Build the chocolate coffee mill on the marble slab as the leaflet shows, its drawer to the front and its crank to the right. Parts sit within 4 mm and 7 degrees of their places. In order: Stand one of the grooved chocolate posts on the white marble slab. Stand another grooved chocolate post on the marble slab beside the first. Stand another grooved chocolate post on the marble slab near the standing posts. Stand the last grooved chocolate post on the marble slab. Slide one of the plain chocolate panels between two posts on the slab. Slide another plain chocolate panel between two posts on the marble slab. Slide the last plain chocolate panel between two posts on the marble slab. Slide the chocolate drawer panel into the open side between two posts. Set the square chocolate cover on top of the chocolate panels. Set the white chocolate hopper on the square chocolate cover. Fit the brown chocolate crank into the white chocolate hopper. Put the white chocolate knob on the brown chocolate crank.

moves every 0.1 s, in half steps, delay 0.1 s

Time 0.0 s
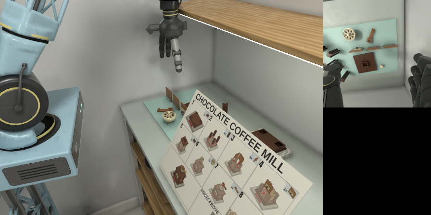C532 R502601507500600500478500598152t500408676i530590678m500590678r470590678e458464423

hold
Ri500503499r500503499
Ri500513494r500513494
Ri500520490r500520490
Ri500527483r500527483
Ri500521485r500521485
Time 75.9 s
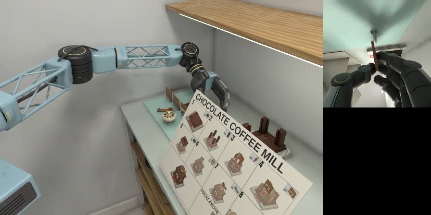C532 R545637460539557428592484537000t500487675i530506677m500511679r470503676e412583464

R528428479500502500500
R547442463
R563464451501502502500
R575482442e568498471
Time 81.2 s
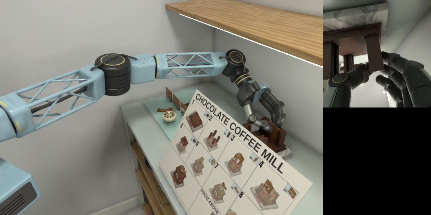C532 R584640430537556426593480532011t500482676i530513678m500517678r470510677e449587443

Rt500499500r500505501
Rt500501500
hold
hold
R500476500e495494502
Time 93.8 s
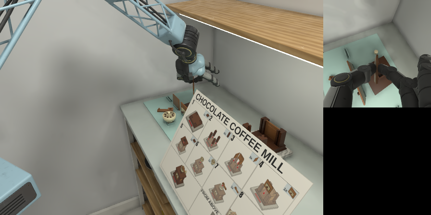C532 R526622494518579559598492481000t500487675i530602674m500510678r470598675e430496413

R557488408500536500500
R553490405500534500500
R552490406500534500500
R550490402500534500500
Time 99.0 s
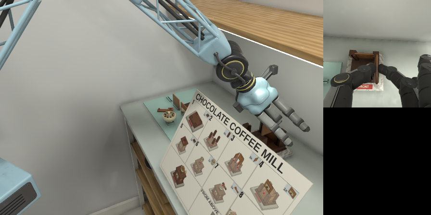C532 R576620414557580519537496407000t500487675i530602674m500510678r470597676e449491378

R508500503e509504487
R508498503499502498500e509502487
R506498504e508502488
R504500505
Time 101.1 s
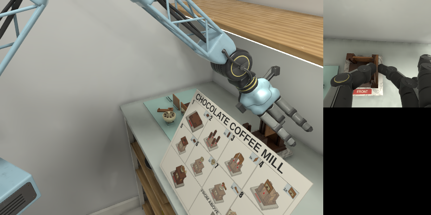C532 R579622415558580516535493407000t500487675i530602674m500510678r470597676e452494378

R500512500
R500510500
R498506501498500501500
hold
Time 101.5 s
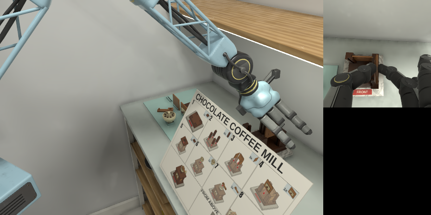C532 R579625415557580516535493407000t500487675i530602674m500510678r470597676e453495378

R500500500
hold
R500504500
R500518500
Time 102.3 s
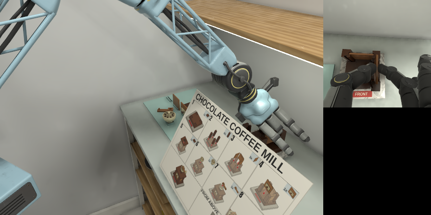C532 R579633415557581515535493407000t500487675i530602674m500510678r470597676e456498380

R500528500
R500514500
R498506501
hold
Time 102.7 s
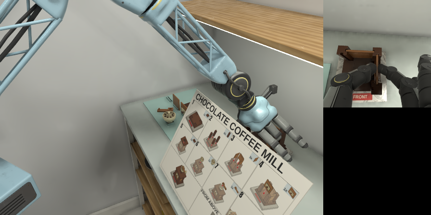C532 R579637415557581515535493407000t500487675i530602674m500510678r470597676e459502382

hold
Rt500505498i500503498m500491497r500499500
Rt500501500i500501500m500499500r500501500
Rt500499500m500501500r500501500
R500504500
Rt500499500m500500499r500499500
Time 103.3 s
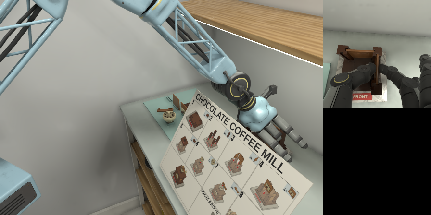C532 R579638415557581515535493407002t500486676i530602674m500512678r470597676e458502382

Rt500498500m500501500r500501499
Rt500494500i500505497m500506500r500506496
Rt500492500i500513491m500508500r500517490
Rt500495500i500511493m500506500r500519489
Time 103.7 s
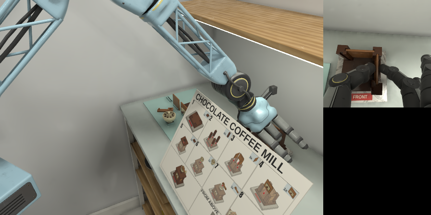C532 R579638415557581515535493407009t500482676i530606672m500515678r470600674e459502382

Rt500498500i500513490m500502500r500518488
Rr500511491
Ri500507494r500507494
Ri500505495r500504496
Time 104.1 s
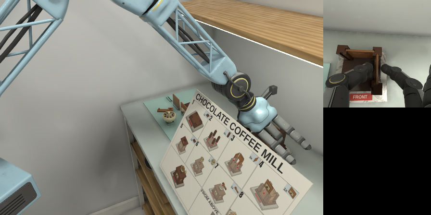C532 R579638415557581515535493407016t500479676i530620661m500519678r470620661e459502382

Ri500504496
Rr500505496
R500488500t500497500m500503500
R500466500
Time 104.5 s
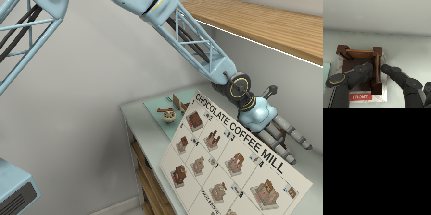C532 R579638415557581515535493407016t500479676i530624657m500519678r470623659e459502382

R496446502m500503500r500501499
R493436508
R480444524e466468502
R461462549e459474525
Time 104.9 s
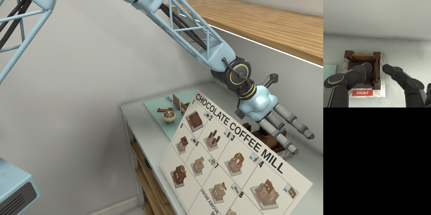C532 R578627416557580515535493407022t500476676i530624657m500522678r470625657e454497381

R444480570e452480553
R434492583e446486569
R432496586e442490575
R431500584e440494576
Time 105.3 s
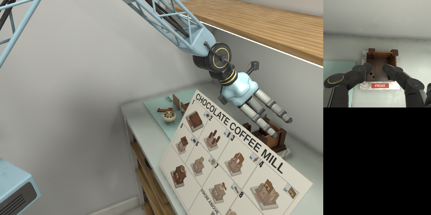C532 R566623431557581515535493407023t500476676i530624657m500522678r470625657e445492389

R432498586e439496574
R431498584e438498572
R440498576e443500563
R452500559e454504549
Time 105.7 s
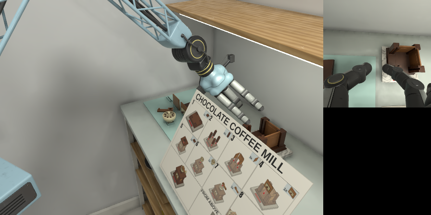C532 R550623451557581515535493407023t500476676i530624657m500522678r470625657e429491407

R471500537e470504531
R486500517e487502515
Re497500503
hold
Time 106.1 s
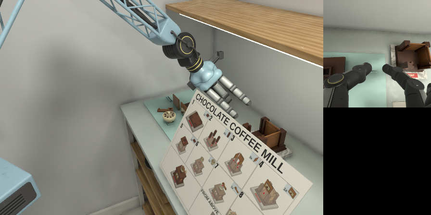C532 R546623456557581515535493407023t500476676i530624657m500522678r470625657e425491411

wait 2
R502500499500498500500
R502500499497496499500
R502500499495492498500
R502500504491486495500
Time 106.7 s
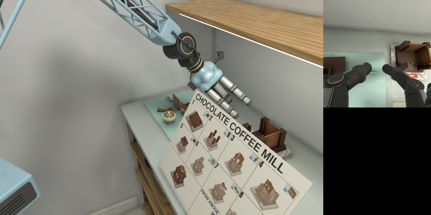C532 R546623456557581515536492407023t500476676i530624657m500522678r470625657e425491411

R505500502489482494500
R505500502484478494500
R506498504481476493500
R507500506481472491500
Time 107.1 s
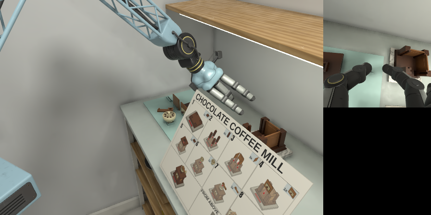C532 R547623456558580515549481415023t500476676i530624657m500522678r470625657e426492411

R507500506478468490500
R507502506475464489500
R506500508474462487500
R507502510473458488500
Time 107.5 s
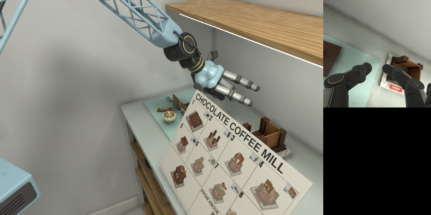C532 R549623457560578516563466431023t500476676i530624657m500522678r470625657e427492411

R508500512470454487500
R508500512467452486500
R505502515467450484500
R506502517464448484500
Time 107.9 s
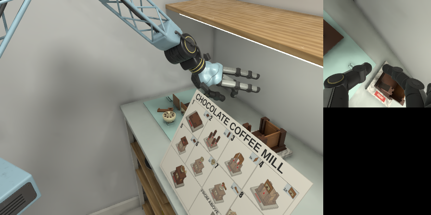C532 R550623460562576519577447464023t500476676i530624657m500522678r470625657e428493411

R504504518464446484500
R502504519463444482500
R500504520461442483500
R497506523459440482500
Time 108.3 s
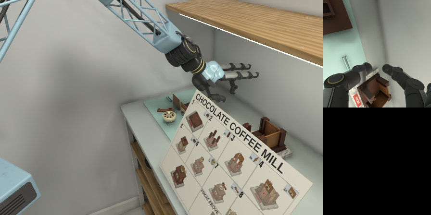C532 R551623464563574524574434511023t500476676i530624657m500522678r470625657e429494412

R497508521460438481500
R493510523460436481500
R493512523459436482500
R492512521459436482500
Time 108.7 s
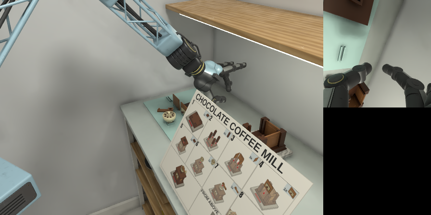C532 R550625469561573530543438566023t500476676i530624657m500522678r470625657e432496411

R489514520460436481500
R485514520460436481500e499508512
R483516521462436480500e499508512
R481518517460434479500e504508505
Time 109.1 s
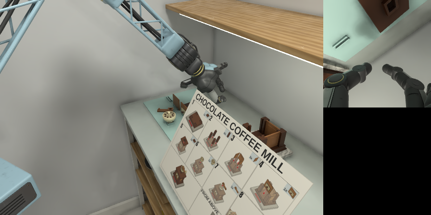C532 R548628473557575535504456590023t500476676i530624657m500522678r470625657e433497411

R481518520465434481500e509506500
R470510545479438488500e509506500
R456502568492442497500e509506500
R445500576496440502500e513510499
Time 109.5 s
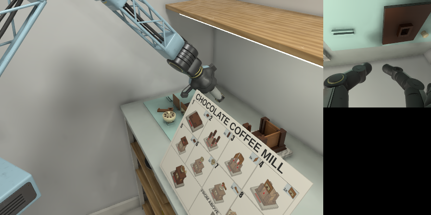C532 R543631480549576542455481587023t500476676i530624657m500522678r470625657e434498412

R440502571496434502500e518512496
R438506561495430498500e522514495
R437506551497432497500e523514494
R437504540497436497500e522514495
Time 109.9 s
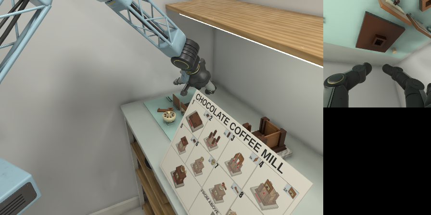C532 R529632496523578557416486553023t500476676i530624657m500522678r470625657e438501412

R440504527497440499500e522512494
R442504518497442499500e522512495
R448504511497446499500e519512494
R452502505497452499500e517512494
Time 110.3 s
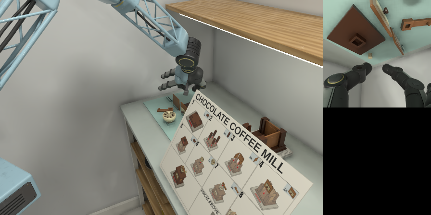C532 R517633501503580560402490518023t500476676i530624657m500522678r470625657e441503411

R456500500498456501500e515512495
R461500496498460501500e515510495
R470500492498466501500
R474500492500472500500
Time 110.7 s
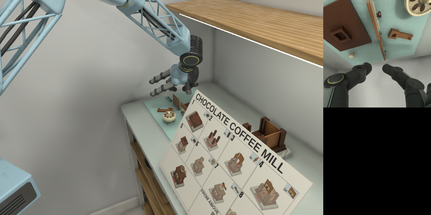C532 R507633501485581556401491485023t500476676i530624657m500522678r470625657e444505410

R478500495500476500500
R481500493498480501500
R487500495498484501500e509506496
R491500495500488500500
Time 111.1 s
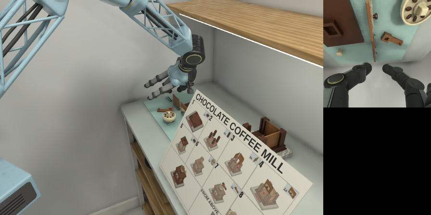C532 R502634500475582552406492468023t500476676i530624657m500522678r470625657e445506410

R496500495501494502500
hold
hold
hold
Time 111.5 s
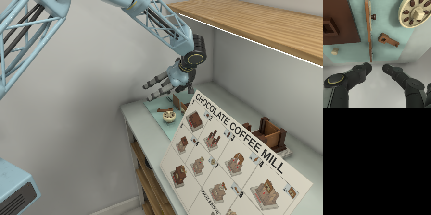C532 R501634499472581551408491463023t500476676i530624657m500522678r470625657e447506409

R511512504
R520524506502500499500
R520536506
R512538503
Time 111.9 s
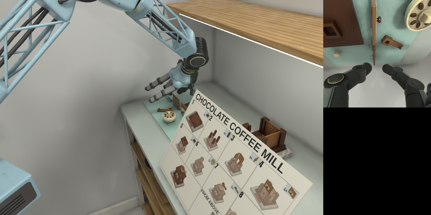C532 R504637500472581551408492463023t500476676i530624657m500522678r470625657e448509410

R505536502
R503532501
R502518499
hold
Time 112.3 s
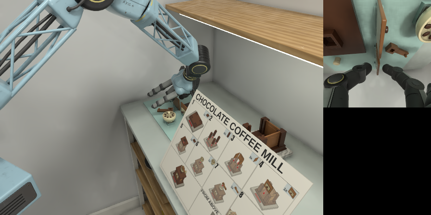C532 R505644500472581551408492462023t500476676i530624657m500522678r470625657e452514412

hold
Rt500501500m500498500
R498500501t500505500m500495500
hold
Rt500505500m500495500
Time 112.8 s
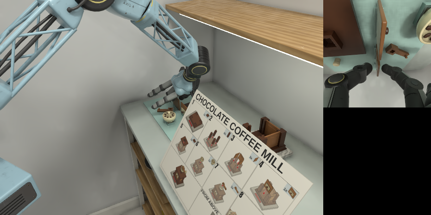C532 R505645500472581551408492463018t500478676i530624657m500519678r470625657e452515412

Rt500505500m500495500
Rt500505500m500495500
Rt500505500m500495500
Rt500505500m500495500
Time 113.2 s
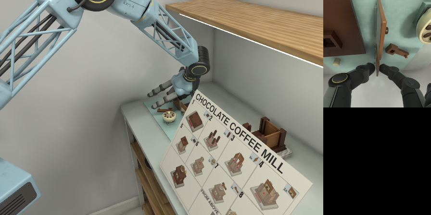C532 R505645500472581551408492463006t500484676i530624657m500514678r470625657e452515412

Rt500505500m500495500
Rt500501499m500496498
Rt500505497i500496504m500490495r500496503
Rt500509495i500493506m500484492r500493506
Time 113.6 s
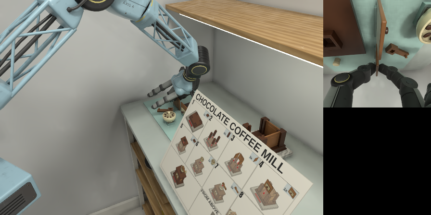C532 R505644500472581551408492463002t500486676i530624657m500511678r470625657e452514412

Rt500511495i500493506m500483492r500493506
Ri500492506r500492506
Ri500492506r500492506
Ri500492506r500492506
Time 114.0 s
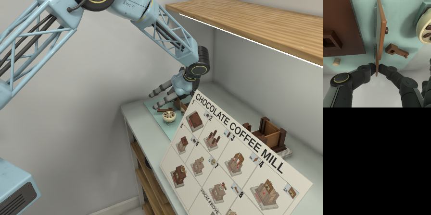C532 R505645500472581551408492463000t500487675i530614666m500510677r470614666e452515412

Ri500492505r500492505
R499496498i500492505r500492505
R497480497503500501500i500493504r500492504
R491460495505500502500i500493504r500492504
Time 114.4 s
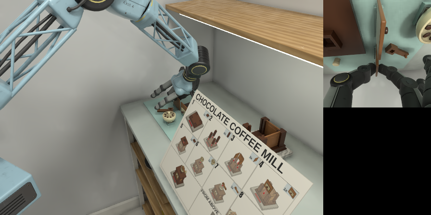C532 R505643500472581552408492463000t500487675i530605672m500510677r470604672e451514411

R486444493507502501500
R485436491508504503500i500495502r500493503
R486438489506510504500e482454464
R492446488506518504500i500497501
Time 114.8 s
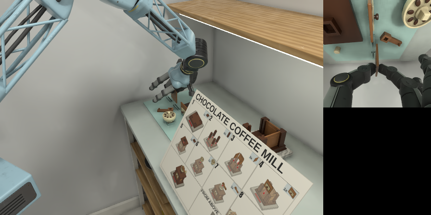C532 R502632499472578556407492464000t500487675i530598675m500510677r470597675e449507407

R499462489503524503500i500497501
R507480490502528504500
R509492491501530502500
R509494491501530502500
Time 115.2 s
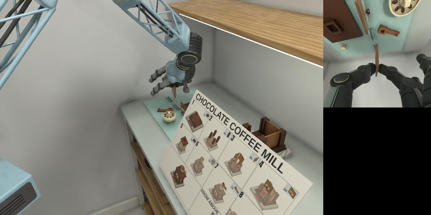C532 R502626497481576562402491482000t500487675i530595676m500510677r470595676e444499401

R507492492500530500500
R510492493500530500500
R510492493501530502500
R508492494501530502500
